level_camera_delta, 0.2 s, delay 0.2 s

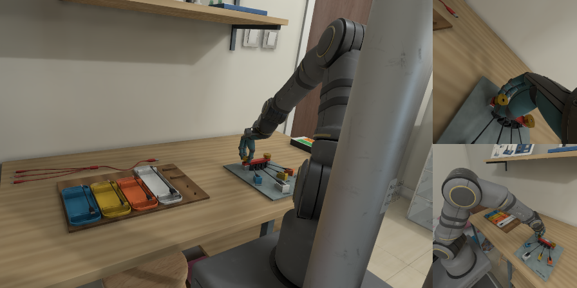R 134 359 898, 1 100 0, -38 1 93, 19, tips 12 23 104, 21 54 105, 5 55 105. Base. Camera 409, 3 33 94, 100 -9 0

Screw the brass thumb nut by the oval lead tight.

R499499500501539500485t502510497i499494498m500493498 B500500500
